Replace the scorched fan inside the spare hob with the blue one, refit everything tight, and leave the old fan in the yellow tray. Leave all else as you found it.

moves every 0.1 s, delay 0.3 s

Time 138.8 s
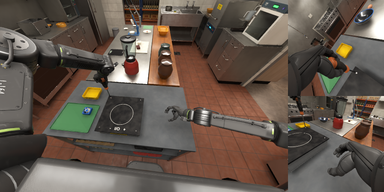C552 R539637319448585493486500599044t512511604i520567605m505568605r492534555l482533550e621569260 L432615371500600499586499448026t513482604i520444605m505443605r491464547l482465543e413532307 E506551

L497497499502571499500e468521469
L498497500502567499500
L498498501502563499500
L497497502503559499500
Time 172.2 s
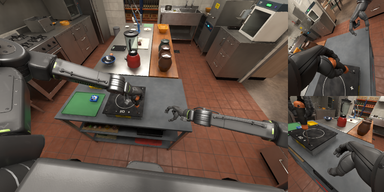C552 R539637319448585493486500599044t512511604i520567605m505568605r492534555l482533550e621569260 L491617333497600497416496447024t513481604i519445605m505442604r491464547l482465543e410534305 E506551

L498498498500561498500
L499498497499558497500
L501497496499546497500
L501498497500529498500
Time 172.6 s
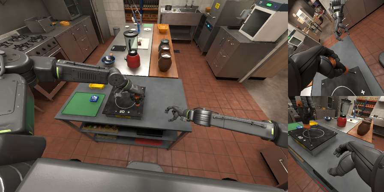C552 R539638319448585493486500599044t512511604i520567605m505568605r492534555l482533550e621569260 L491616335497600500400497495024t512480604i520445605m504442605r491464547l482465543e407544306 E506552

hold
hold
hold
hold
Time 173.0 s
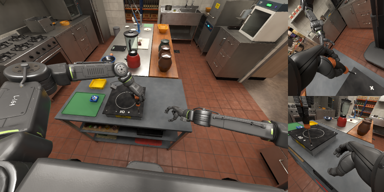C552 R539638318448585493486500599044t512511604i520567605m505568605r492534555l482533550e621569260 L491616334500600499412500547024t512480604i520445605m504442605r491464547l482465543e412554308 E506551

hold
L501499498500500500500
L501500498e503497502
L501502497
